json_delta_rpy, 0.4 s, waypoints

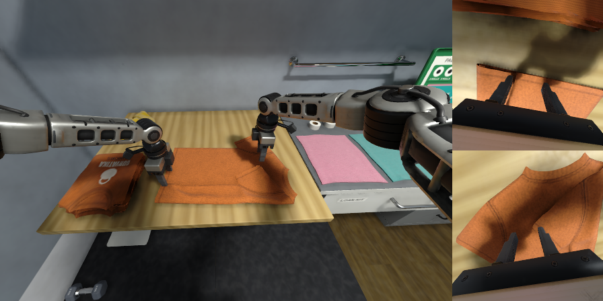R 565 -156 913, -4 0 -100, -100 5 4, 42. L 501 208 873, 0 0 -100, 100 -5 0, 60. Base. Head -2 43. Camera 123 -3 1355, 73 -3 -69, -4 -100 0

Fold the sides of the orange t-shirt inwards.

{"right": {"position": {"x": 3.6, "y": -0.3, "z": 6.6}, "rotation": {"roll": -0.1, "pitch": -1.6, "yaw": 0.0}, "grip": 0.36}, "left": {"position": {"x": 3.4, "y": -0.1, "z": 26.4}, "rotation": {"roll": 0.0, "pitch": 0.1, "yaw": 0.0}, "grip": 0.34}, "base": {"forward": -0.1, "left": 0.0, "turn_left": 0.0}}
